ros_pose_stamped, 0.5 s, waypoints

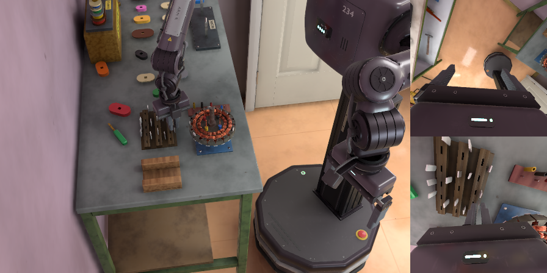R 489 -290 44, 0 0 -100, -99 11 0, 10. L 460 407 468, 0 0 -100, 0 -100 0, 110. Base. Camera 952 705 1269, -33 -56 -76, -85 53 -3
right_pose: {position: {x: 0.4891, y: -0.2897, z: 0.0436}, orientation: {x: -0.669, y: 0.744, z: 0.000, w: 0.002}}
right_gripper: {position: 0.0103}
left_pose: {position: {x: 0.4595, y: 0.4074, z: 0.4683}, orientation: {x: 1.000, y: 0.000, z: -0.001, w: 0.000}}
left_gripper: {position: 0.1100}
base: {forward: 0.0000, left: 0.0000, turn_left: 0.000}

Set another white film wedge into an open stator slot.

right_pose: {position: {x: 0.4890, y: -0.2892, z: 0.0439}, orientation: {x: -0.665, y: 0.746, z: 0.002, w: -0.002}}
right_gripper: {position: 0.0003}
left_pose: {position: {x: 0.4594, y: 0.4081, z: 0.4684}, orientation: {x: 1.000, y: 0.000, z: -0.001, w: 0.000}}
base: {forward: -0.0005, left: -0.0006, turn_left: -0.001}
